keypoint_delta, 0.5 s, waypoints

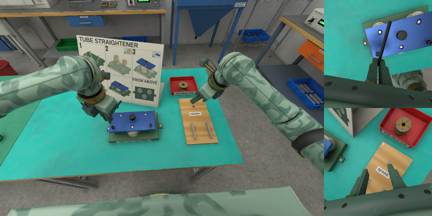R 150 425 366, -30 92 27, 66 0 75, 45. L -200 411 251, -1 100 0, 92 1 -40, 5. Base. Head -4 54. Camera 554, 0 81 59, 100 0 0

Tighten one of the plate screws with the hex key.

R500500500 L499520500495501504504501500 B500500500
